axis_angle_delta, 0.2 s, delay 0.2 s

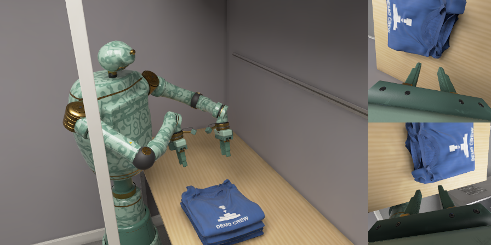R 327 71 248, 27 -9 -96, 73 -63 26, 42. L 473 240 248, 23 -20 -95, -72 62 -30, 42. Base. Camera 1037 -1114 1072, -46 79 -41, 87 49 -4

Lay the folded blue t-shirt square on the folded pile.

right position: 1.7 -0.9 -5.1; rotation: -0.46 0.44 -0.77 0.9
left position: 1.7 -1.4 -5.1; rotation: 0.38 0.81 -0.44 1.3
base: 0.0 0.0 0.0
